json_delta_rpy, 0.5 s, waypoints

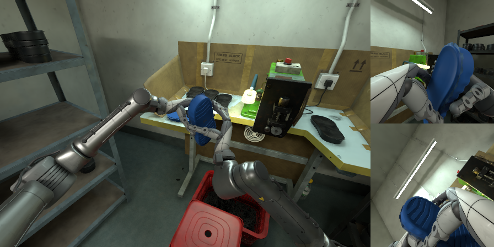R 649 -61 992, 71 67 21, 57 -72 39, 104, tips 9 -8 133, 25 111 135, 6 112 135, -11 113 131. L 678 -63 943, -32 -68 -65, -62 68 -40, 85, tips 10 1 135, 26 -100 136, 8 -101 136, -11 -47 60. Base. Head 0 32. Camera 145 0 1278, 84 0 -54, 0 -100 0

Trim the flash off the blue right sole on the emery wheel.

{"right": {"position": {"x": -0.1, "y": 0.0, "z": 0.0}, "grip": 0.88, "thumb": {"thumb_x": 1.3, "thumb_y": 5.5, "thumb_z": 0.2}, "index": {"index_x": -0.1, "index_y": -8.0, "index_z": 0.3}, "middle": {"middle_x": -0.1, "middle_y": -9.6, "middle_z": 0.0}, "ring": {"ring_x": 0.1, "ring_y": -11.1, "ring_z": 0.0}}, "left": {"position": {"x": -0.3, "y": 0.6, "z": 1.1}, "rotation": {"roll": 0.1, "pitch": -0.5, "yaw": 0.6}, "grip": 0.68, "thumb": {"thumb_x": -5.0, "thumb_y": -35.2, "thumb_z": -1.7}, "index": {"index_x": -1.5, "index_y": 17.4, "index_z": 1.0}, "middle": {"middle_x": -0.8, "middle_y": 16.5, "middle_z": -1.9}, "ring": {"ring_x": 0.0, "ring_y": 0.6, "ring_z": 0.4}}, "base": {"forward": 0.0, "left": 0.1, "turn_left": 0.0}}
